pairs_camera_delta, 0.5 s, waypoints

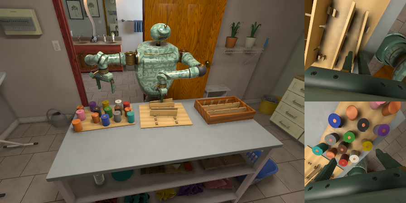R -319 -84 986, -3 84 54, -90 -26 35, 110. L 74 -12 1176, -2 85 53, -31 -51 80, 16. Base. Camera 1492, 2 -85 -53

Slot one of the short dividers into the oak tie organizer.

R: position x=+0 y=+0 z=+0 | L: position x=+0 y=+8 z=+5 rotation rx=-0.1 ry=+0.0 rz=+0.0 | base forward=+0 left=+0 turn_left=+0.0
